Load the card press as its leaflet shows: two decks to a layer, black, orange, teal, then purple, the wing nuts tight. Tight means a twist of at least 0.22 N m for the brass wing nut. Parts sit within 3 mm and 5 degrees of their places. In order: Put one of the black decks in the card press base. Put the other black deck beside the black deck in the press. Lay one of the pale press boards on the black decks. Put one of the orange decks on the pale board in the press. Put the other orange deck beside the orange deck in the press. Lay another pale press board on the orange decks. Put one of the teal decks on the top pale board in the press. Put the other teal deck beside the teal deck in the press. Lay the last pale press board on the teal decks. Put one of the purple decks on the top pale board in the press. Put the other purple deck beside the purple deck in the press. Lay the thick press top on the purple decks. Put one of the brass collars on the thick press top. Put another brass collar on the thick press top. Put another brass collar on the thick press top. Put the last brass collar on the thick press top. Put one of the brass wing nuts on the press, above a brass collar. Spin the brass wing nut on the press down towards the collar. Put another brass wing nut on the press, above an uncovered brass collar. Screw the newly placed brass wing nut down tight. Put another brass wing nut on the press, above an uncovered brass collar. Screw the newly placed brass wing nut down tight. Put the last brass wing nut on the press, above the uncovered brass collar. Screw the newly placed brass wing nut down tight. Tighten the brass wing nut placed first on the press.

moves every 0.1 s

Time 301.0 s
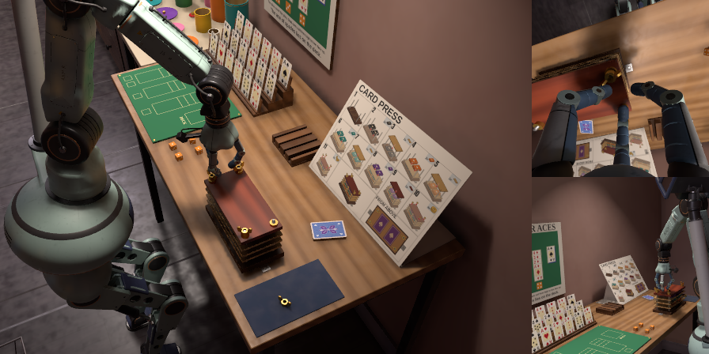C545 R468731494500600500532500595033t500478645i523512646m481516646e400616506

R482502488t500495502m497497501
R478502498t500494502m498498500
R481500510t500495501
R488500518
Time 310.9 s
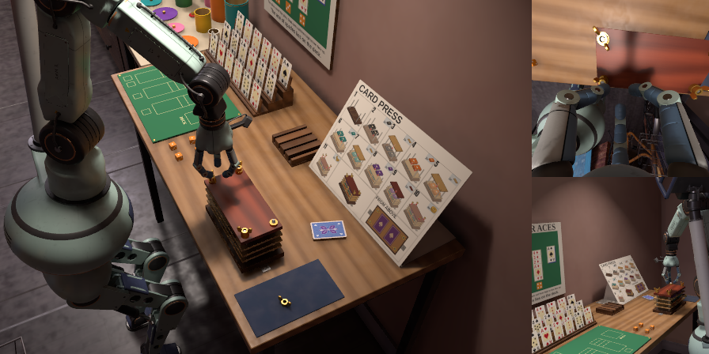C545 R469722481501600500504500400029t500476647i520511646m482511646e398615506

R530502454500482500500t500502500
R531504452500474499500
R531504452499467499500
R532505452499463499500
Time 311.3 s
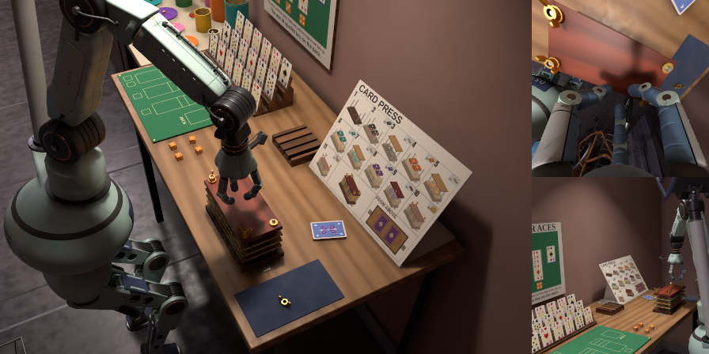C545 R482723460500600501540501408028t500478647i519511647m481511646e414620497

R532508454499463500500
R531512455499463500500
R529516457499462499500
R525524459500463499500
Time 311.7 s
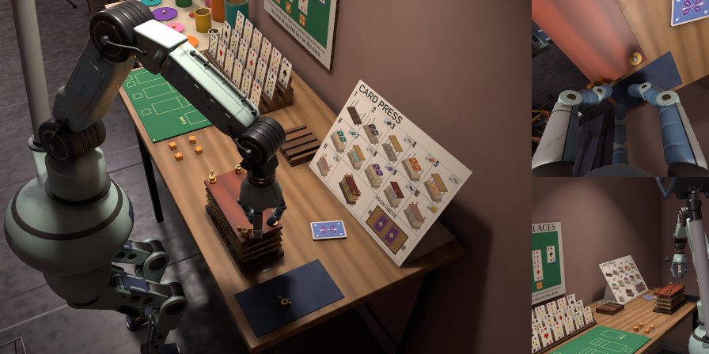C545 R496728441499600500583501444028t500478647i519511647m481511646e429630484

R521532461500465499500
R518538463499471499500
R516540465499478499500
R513540468499487499500
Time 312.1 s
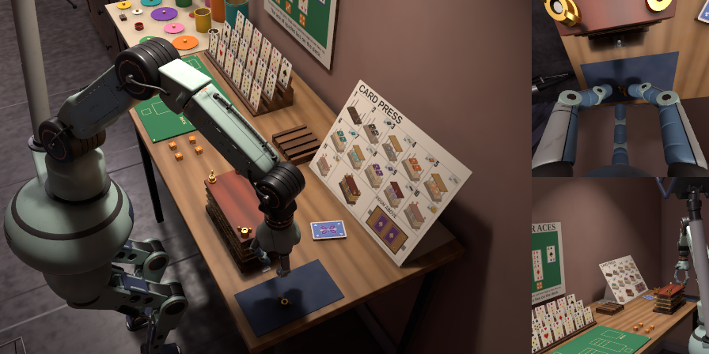C545 R504743424499600501599501484028t500478647i519511647m481511646e441644471

R511537474499495499500
R508529483499498499500
R504518491
R502508497
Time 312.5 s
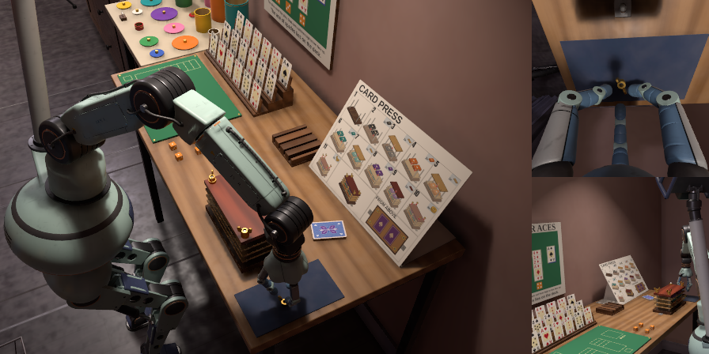C545 R507756416500600500599500489028t500478647i519511647m481511646e447654464

hold
hold
hold
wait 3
R499500500
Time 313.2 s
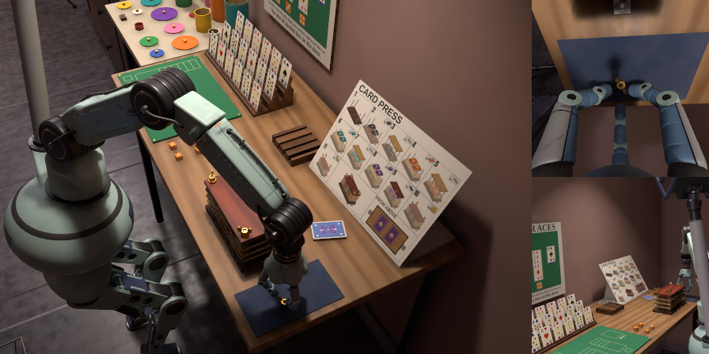C545 R508756416500600500599500489028t500478647i519511647m481511646e447654464

hold
hold
hold
R500503501
R500507501
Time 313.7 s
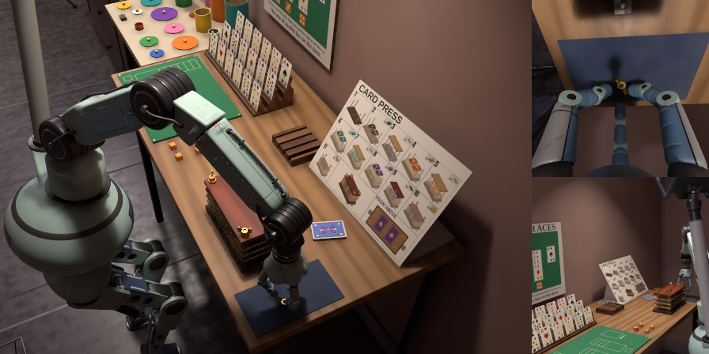C545 R507757416500600500599500489028t500478647i519511647m481511646e447654464

R499512501
R499516501500499500500
R500516501
R501514501
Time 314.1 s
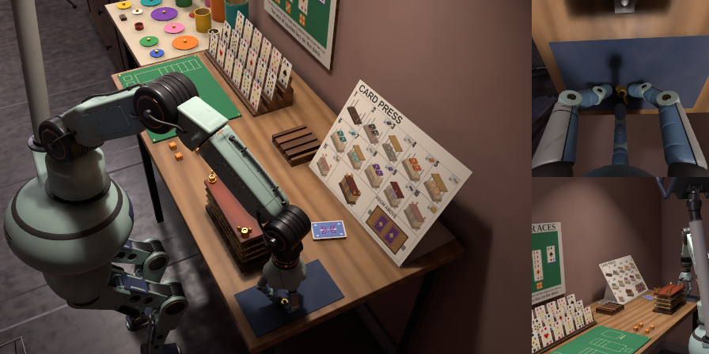C545 R507763417500600500599500490028t500478647i519511647m481511646e448656463

R500510501
R500506500
hold
hold
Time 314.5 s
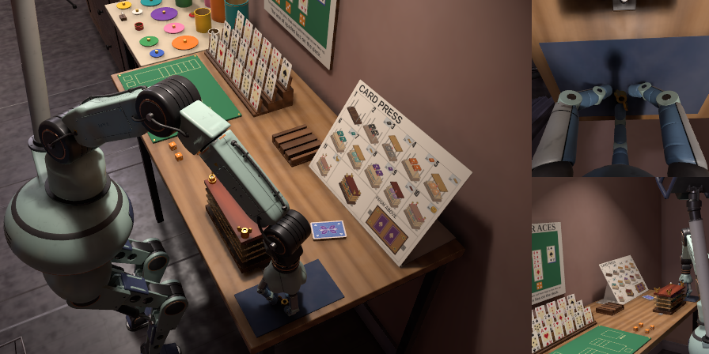C545 R507766417500600500599500490028t500478647i519510646m481511646e449658463

Rt500505500i496498500m504498500
hold
Rt500505500i496498500m504498500
Rt500505500i496498500m504498500
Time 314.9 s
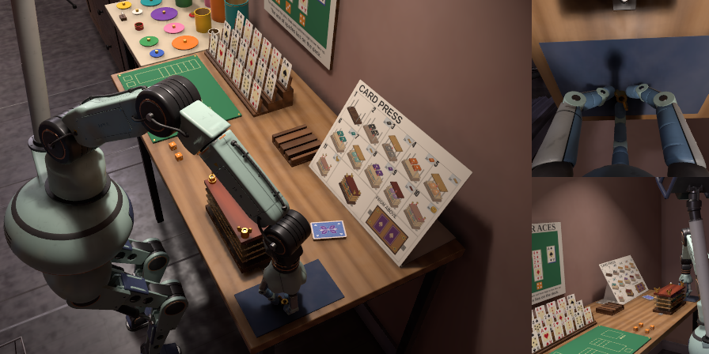C545 R507766417500600500599500490019t500483647i515508647m485509646e449658463

Rt500505500i496498500m504498500
Rt500505500i496498500m504498500
Rt500505500i499500500m505497500
Rt500501499i498499499m502499499
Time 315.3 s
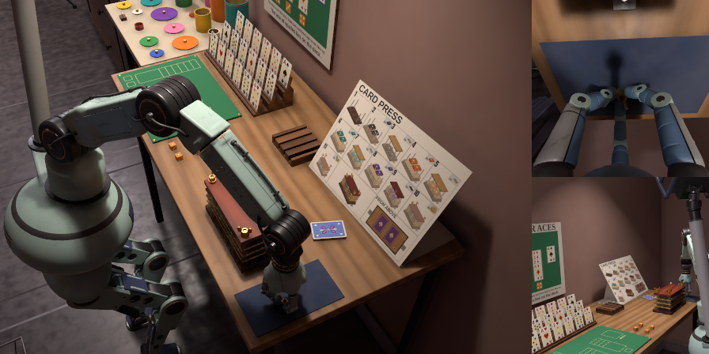C545 R507765417500600500599500490013t500488647i514508647m487507647e449658463

Rt500504497i493497496m506497496
Rt500507496i488494494m510495494
Rt500508496i487493493m511494494
R500498500i488494494
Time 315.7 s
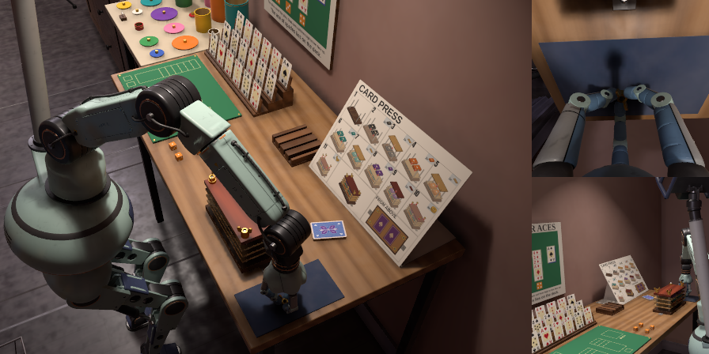C545 R507766417500600500599500490010t500489646i513507646m488507646e449658463

R500496500
R500492500m511495494
R500489500
R500488502500498500500
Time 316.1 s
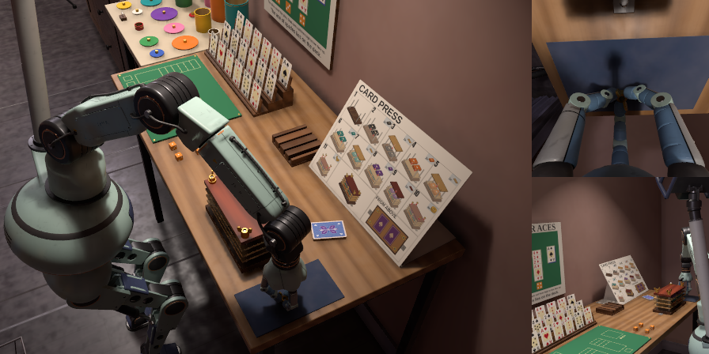C545 R507762417500600500600500490010t500489646i513507646m488506646e448656464

R499487504500495500500
R498484509500488500500
R498479514500479500500
R498478517501470500500
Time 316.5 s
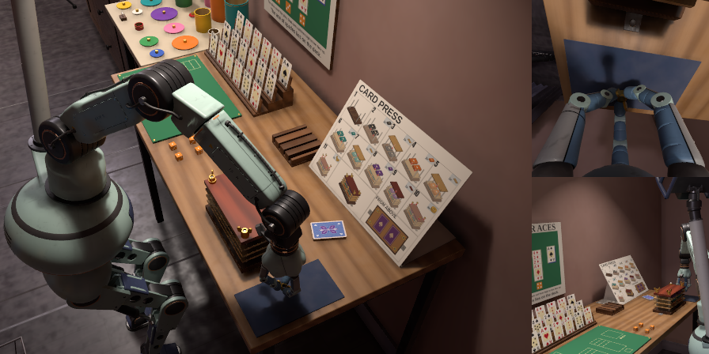C545 R506754421500600500599500514010t500489646i513507646m488506646e446651467

R497480519501465500500
R497481520500463500500
R497481520500463500500m512496494
R497481520500463500500
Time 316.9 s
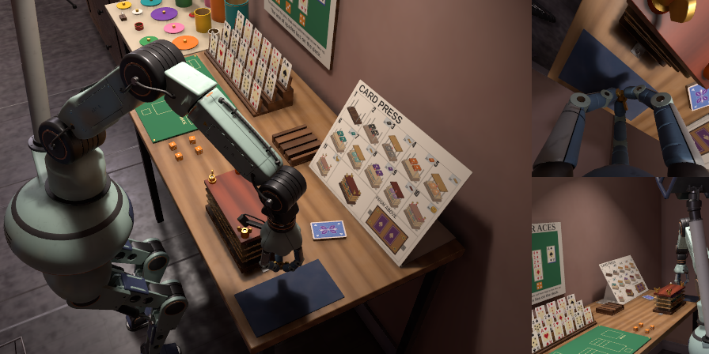C545 R505746430501600500577500564010t500489646i513507646m488507646e442644473

R497481520500463500500
R497481520500463501500
R497481520500463501500
R497481520501463500500
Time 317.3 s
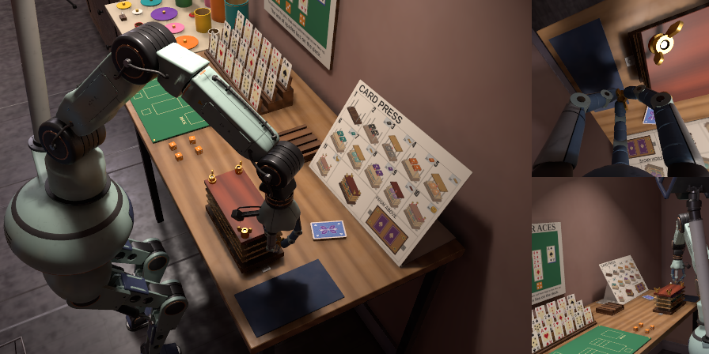C545 R504737439500600500530500595010t500489646i513507646m488507646e438637480

R497481520501463500500
R497481521500464500500
R497481521500466500500
R497482521501472500500
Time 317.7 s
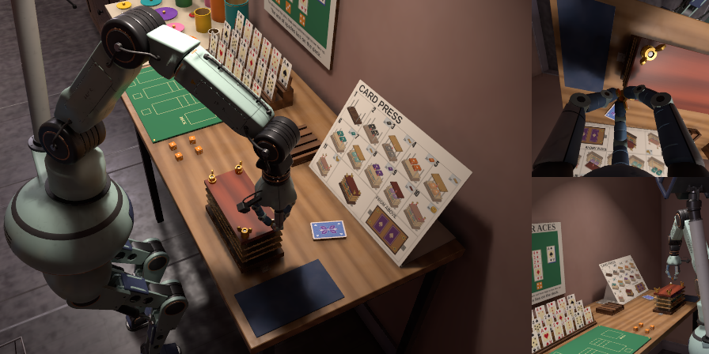C545 R502729448500600500478500598010t500489646i513507646m488507646e433632486

R497485520501481500500
R498491515500490500500
R499497510
hold
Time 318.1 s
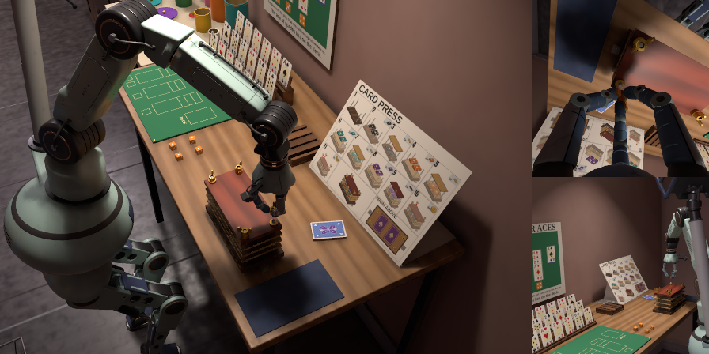C545 R501726454500600500466500594010t500489646i513507646m488507646e430629489

R500500501
hold
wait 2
R500503500500500501500
R501506499
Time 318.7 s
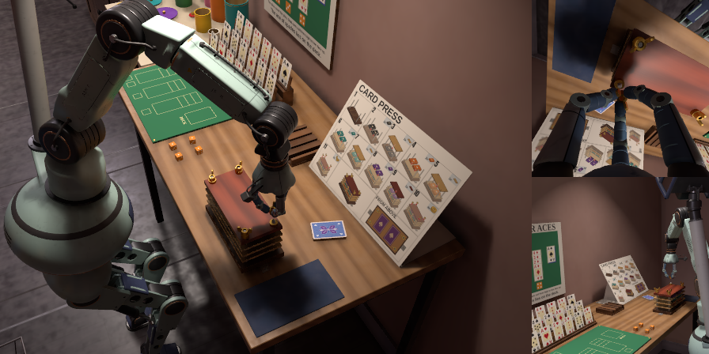C545 R501727454499600500466500594010t500489646i513507646m488507646e430629489

R502510499501499501500
R502513499
R501513499500500501500
R501510500
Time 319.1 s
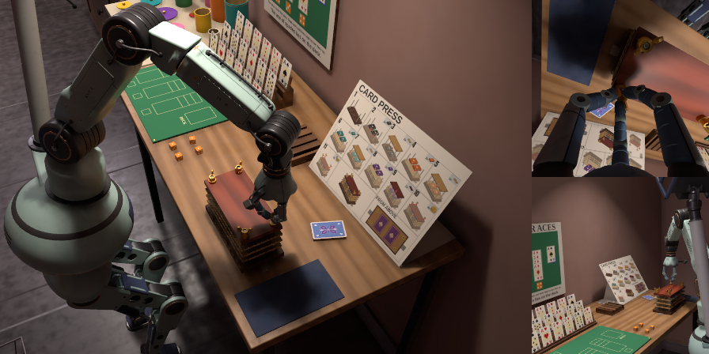C545 R502732453498600501465499594010t500489646i513507646m488507646e433632488

R501507500
R500506500
R500504500
R500502500500502500500t500506497i487495494m512496494
